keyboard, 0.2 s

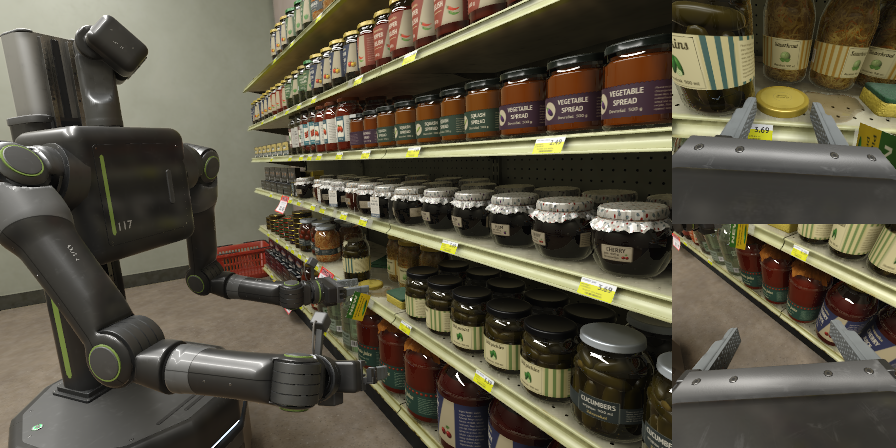R -3 406 710, 38 43 82, 92 -12 -37, 110. L 37 400 1183, 93 7 37, 37 0 -93, 66. Camera 411, -1 17 98, 100 8 0

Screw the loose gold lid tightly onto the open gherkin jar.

L> d6 s4
